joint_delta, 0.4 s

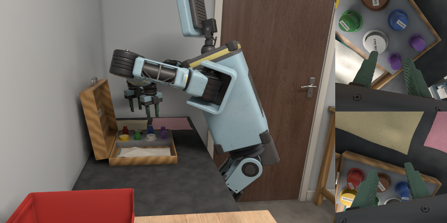R joints 114 11 -91 82 -89 94 -76, 509 -24 957, -4 -8 -100, -55 -83 9, 43. L joints 131 27 -110 122 101 -68 57, 366 68 953, -5 -7 -100, -55 -83 9, 42. Torso joints 432. Base. Camera -96 1188 1332, 31 -91 -28, -95 -32 0

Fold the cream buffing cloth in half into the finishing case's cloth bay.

R494528503467488481504500 L478453511407504477399500 B500500500
